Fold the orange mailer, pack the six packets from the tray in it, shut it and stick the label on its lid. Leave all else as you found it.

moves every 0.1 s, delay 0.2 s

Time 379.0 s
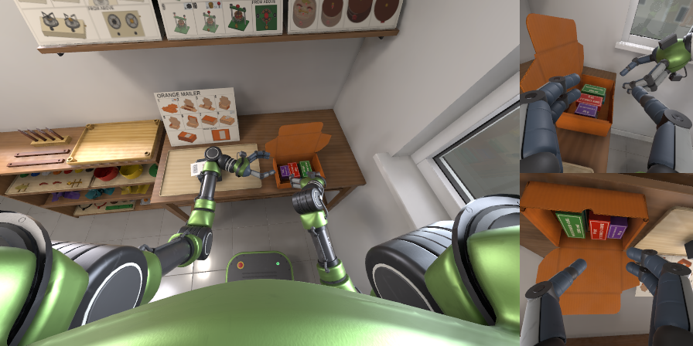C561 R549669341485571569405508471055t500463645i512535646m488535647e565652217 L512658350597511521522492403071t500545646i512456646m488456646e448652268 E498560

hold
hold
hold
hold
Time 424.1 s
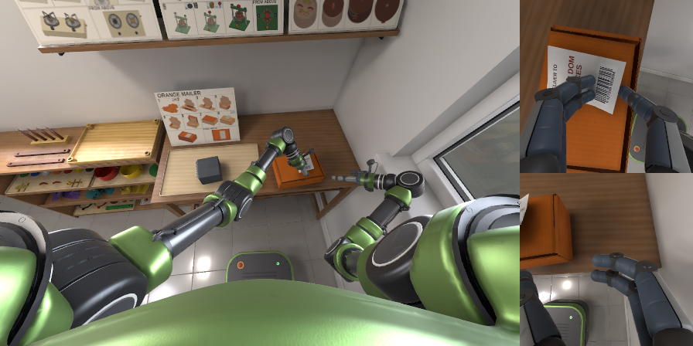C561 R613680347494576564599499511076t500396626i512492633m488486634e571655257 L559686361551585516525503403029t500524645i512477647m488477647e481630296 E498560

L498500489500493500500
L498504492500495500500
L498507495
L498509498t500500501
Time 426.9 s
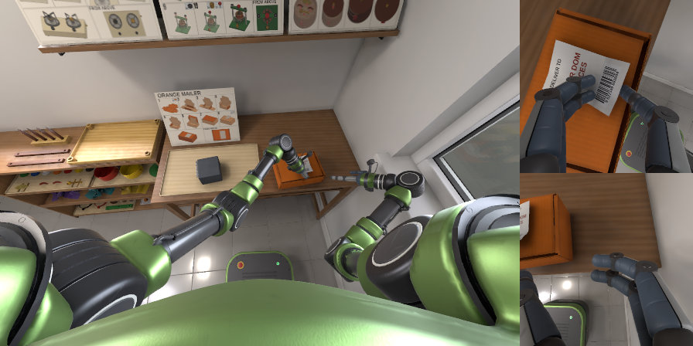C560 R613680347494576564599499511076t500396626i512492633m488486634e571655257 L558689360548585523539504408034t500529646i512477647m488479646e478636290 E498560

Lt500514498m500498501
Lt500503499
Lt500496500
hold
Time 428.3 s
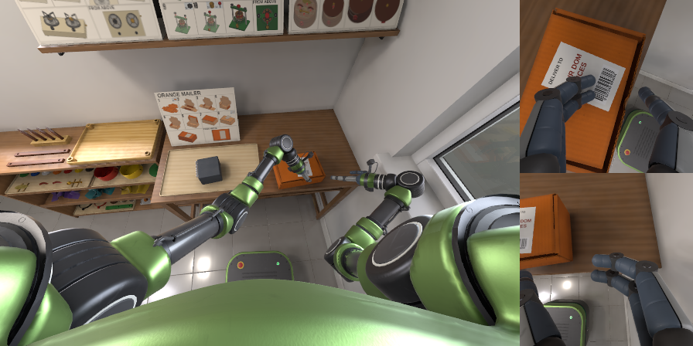C561 R613680347494576564599499511076t500396626i512492633m488486634e571655257 L558688357547585523539503408060t500554645i512477647m488477646e477638288 E498560

L499500497
L501494499
L511493501
L522493503
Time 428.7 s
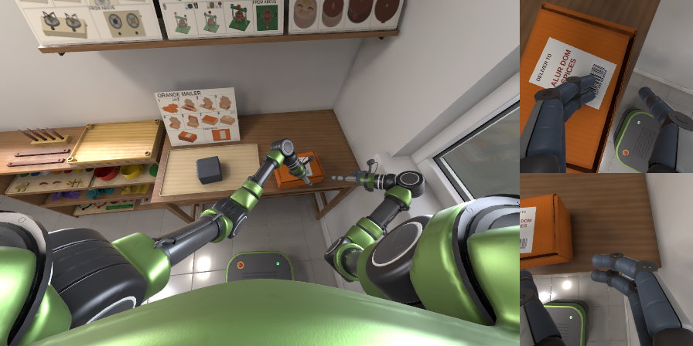C560 R613680347494576564599499511076t500396626i512492633m488486634e571655257 L559689354548585523539503408061t500555645i512477647m488477646e477639286 E498560

L527497504
L526501504
L517505503
L507506501
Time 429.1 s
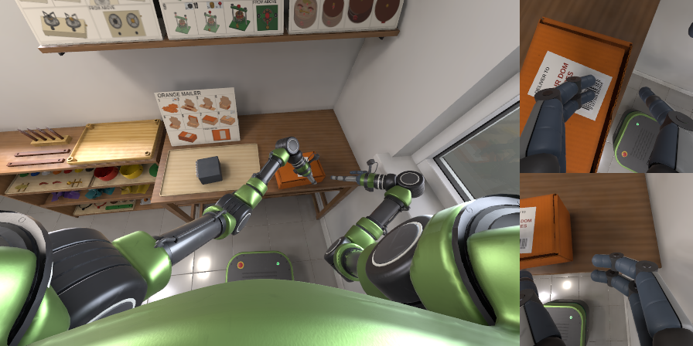C561 R613680347494576564599499511076t500396626i512492633m488486634e571655257 L565688355548585523539503408061t500555645i512477647m488477646e481636289 E498560

L500502499
L498497500
L497494507
L496492517
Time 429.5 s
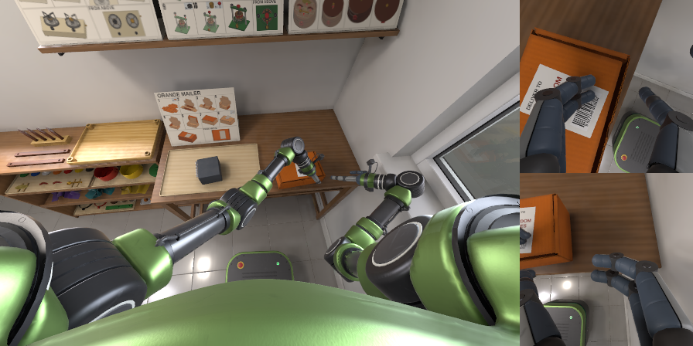C561 R613680347494576564599499511076t500396626i512492633m488486634e571655257 L570689356548585523539503408061t500555645i512477647m488477646e484633291 E498560

L495495524
L494499526
L495504517
L497506507
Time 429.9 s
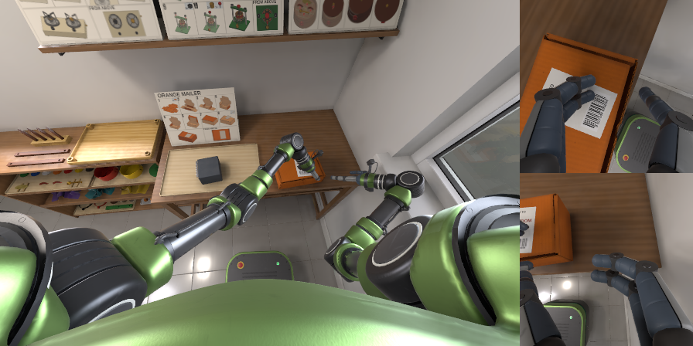C560 R613680347494576564599499511076t500396626i512492633m488486634e571655257 L569688361548585523539503408061t500555645i512477647m488477646e485629295 E498560

L498503500
L498497500
L498494507500496500500
L497492516500492500500
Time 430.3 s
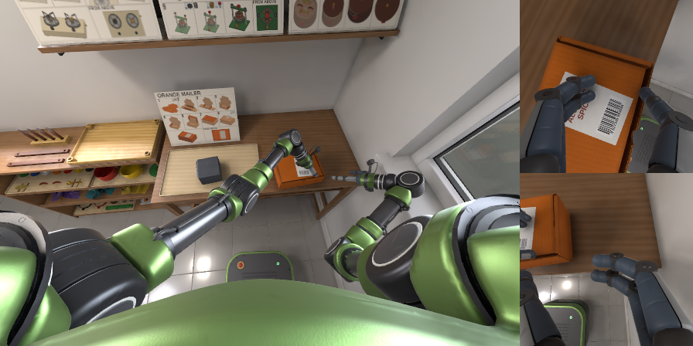C561 R613680347494576564599499511076t500396626i512492633m488486634e571655257 L568689366548585523539503408061t500555645i512477647m488478645e486625299 E498560

L497494524500488500500
L496498526500486500500
L497502519
L497507508500495500500
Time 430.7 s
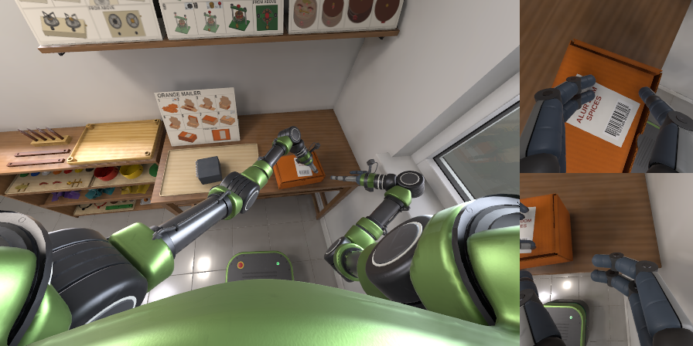C561 R613680347494576564599499511076t500396626i512492633m488486634e571655257 L567688371545585526546503411061t500555645i512477647m488477646e487623301 E498560

L498504502
L498500499
L492495497
L485492495
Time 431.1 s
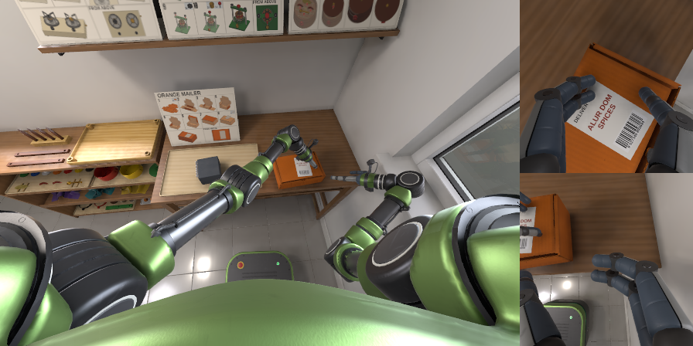C561 R613680347494576564599499511076t500396626i512492633m488486634e571655257 L567689377543585530554503416061t500555645i512477647m488478645e488619304 E498560

L475493494
L469496493
L475503493
L485508496
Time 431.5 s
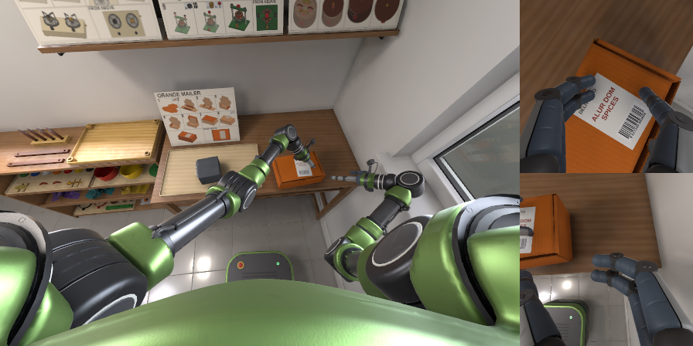C561 R613680347494576564599499511076t500396626i512492633m488486634e571655256 L562687376543585530554503416061t500555645i512477647m488477646e484625301 E498560

L495508498
L498504499
hold
hold
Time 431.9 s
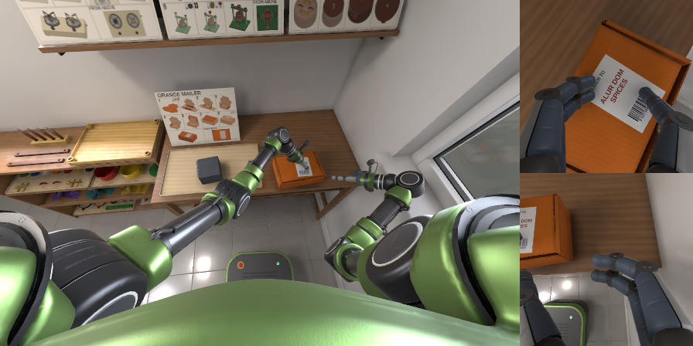C561 R613679347494576564599499511076t500396626i512492633m488486634e571655257 L556689375543585531554503416061t500555645i512477647m488478645e480630298 E498560

hold
L504501499
L509499498500501499500
L514499497500502499500
L514499494500503499500
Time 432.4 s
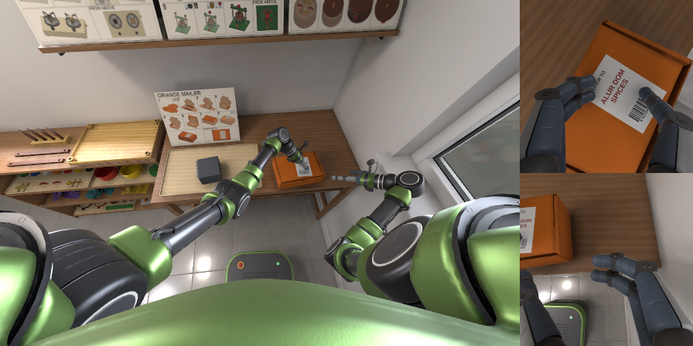C560 R613680347494576564599499511076t500396626i512492633m488486634e571655257 L556689375543585531554503416061t500555645i512477647m488478645e480629298 E498560

L511500487500506500500
L506500480500509500500
L503500476500511500500
L502500474500511500500
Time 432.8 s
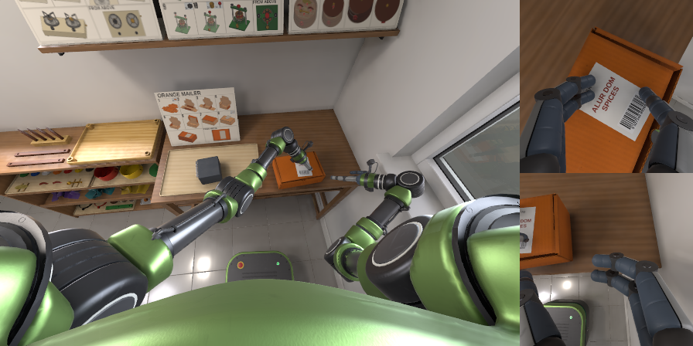C561 R613680347494576564599499511076t500396626i512492633m488486634e571655257 L561689373544585529551503414061t500555645i512477647m488477646e482627299 E498560

L502500473500508500500
L503500473
L504500473
L504499474
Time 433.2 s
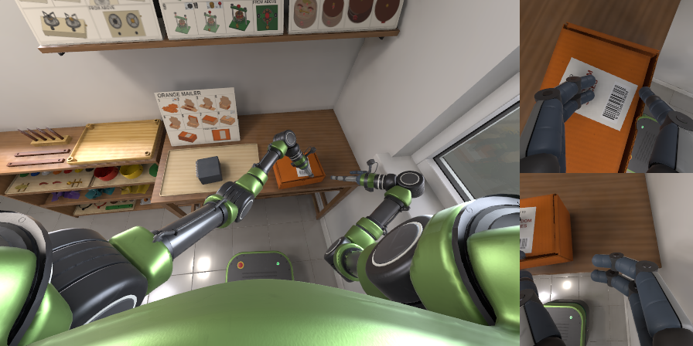C561 R613680347494576564599499511076t500396626i512492633m488486634e571655257 L562689364547585524539504408061t500555645i512477647m488476646e482631295 E498560

L502494478
L500488484
L499489490
hold
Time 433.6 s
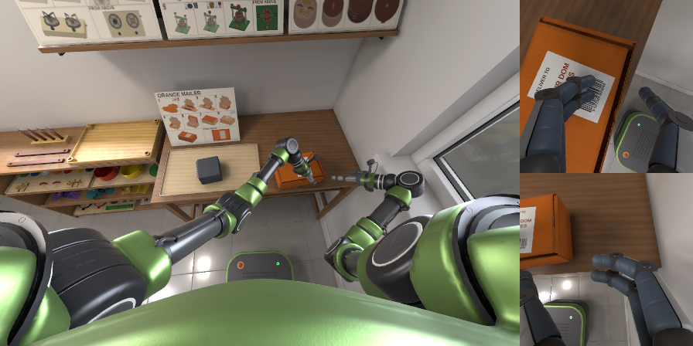C561 R613680347494576564599499511076t500396626i512492633m488486634e571655257 L564689355548585523538504408061t500555645i512477647m488477646e480636288 E498560

hold
hold
Rt500512510i500522510m500520509 L492485497t500489500i500480500m500480501
Rt500539519i500554514m500566513 L483471494t500497500i500472500m500472501
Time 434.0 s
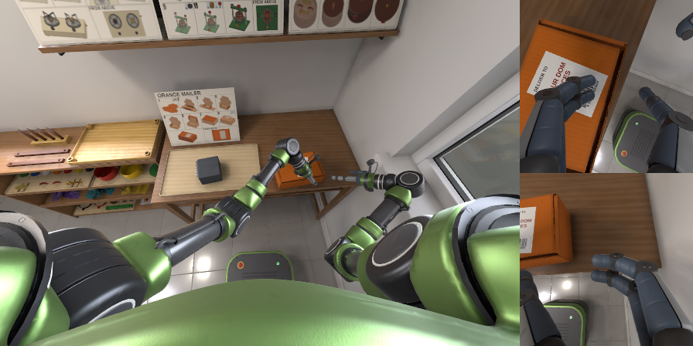C561 R613680347494576564599499511076t500396626i512492633m488486634e571655257 L564686353548585523538503408061t500555645i512477647m488477646e480638286 E498560

Rt500538518i500565512m500568512 L470466490503499502500t500508500i500466499m500467500
Rt500519509i500552506m500559505 L460471486507499504500t500520500i500469499m500470499
Rt500500502i500538499m500538498 L452477482510499506500t500522500i500479500m500479500
Ri500521498m500522498 L448481481512499507500i500487500m500487500
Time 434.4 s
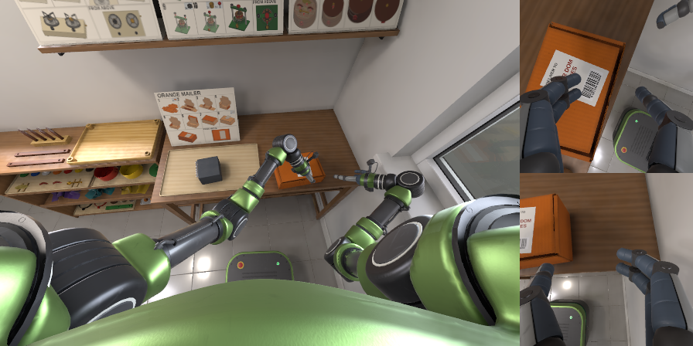C561 R613680347494576564599499511092t500426643i512534648m488534649e571655257 L559679351547585524539505408083t500552646i512452648m488452647e476641284 E498560

Rm500511498 L446483481512499508500i500492499m500492499
L445484481512498508500
L445485481512498508500m500497500
L445485481513498508500i500499500
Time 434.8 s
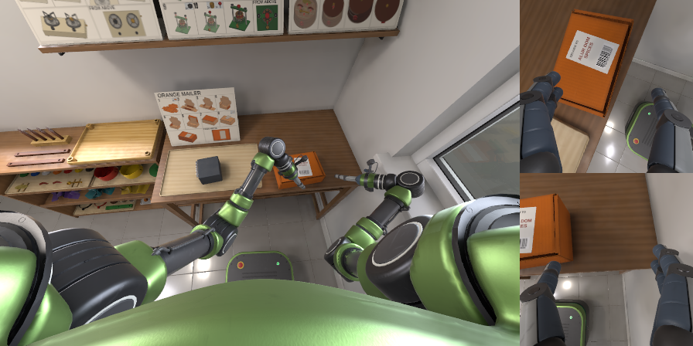C560 R613680347494576564599499511126t500426645i512571647m488572647e571655257 L541671346540584536539520410126t500574646i512430647m488430647e467649273 E498560

L445485481514498507500
L447485482514497506500
L463490487
L482495494505499503500
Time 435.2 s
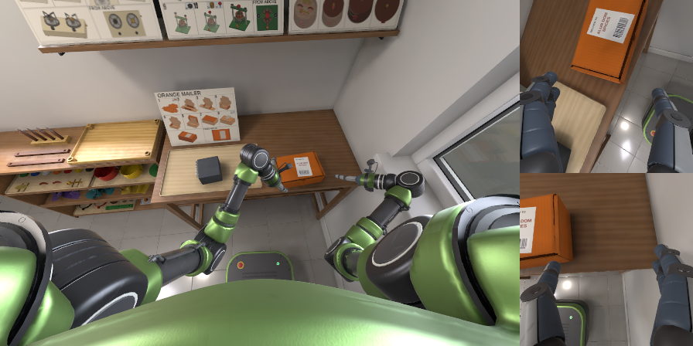C560 R613680347494576564599499511126t500425645i512572647m488573647e571655257 L521665340532580550538538416126t500574646i512427646m488427647e458654260 E498560

hold
L499500500
hold
hold
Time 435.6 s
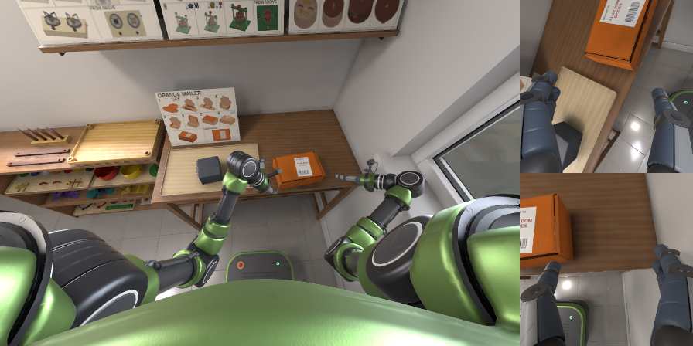C560 R613679348494576564599499511126t500425645i512572647m488573647e571655257 L512663337528577558538546420126t500574646i512427647m488427647e454655254 E498560

hold
R498498498
R497498498
L499500499
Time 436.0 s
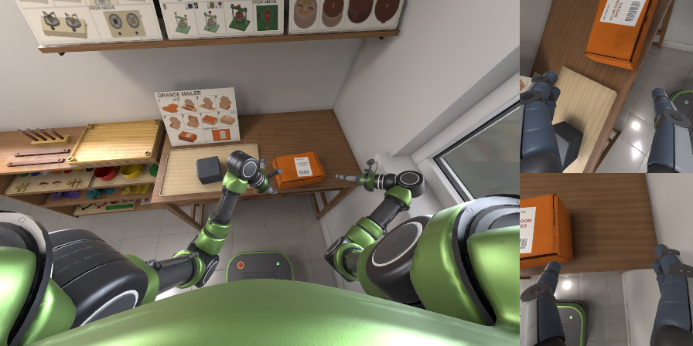C560 R613680348494576564599499511126t500425645i512572647m488573647e571655257 L512663337528577558538547420126t500574646i512427647m488427647e454655254 E498560

hold
hold
hold
hold
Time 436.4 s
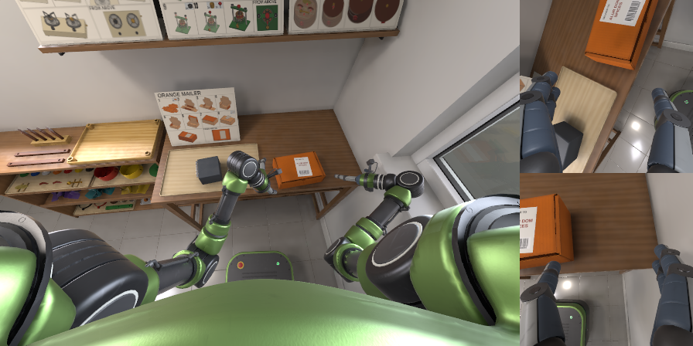C560 R613679347494576564599499511126t500425645i512572647m488573647e571655257 L512663337528577558538547420126t500574646i512427647m488427647e454655253 E498560

hold
hold
hold
hold
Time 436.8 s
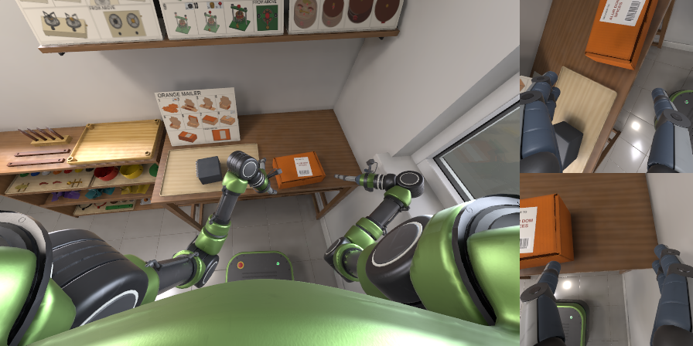C560 R613679347494576564599499511126t500425645i512572647m488573647e571655257 L512663337528577558538547420126t500574646i512427647m488427647e454655253 E498560

hold
hold
hold
hold
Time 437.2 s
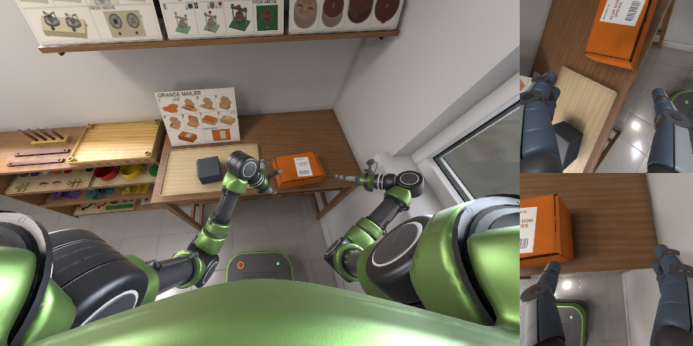C560 R613679347494576564599499511126t500425645i512572647m488573647e571655257 L512663337528577558538547420126t500574646i512427647m488427647e454655253 E498560

done
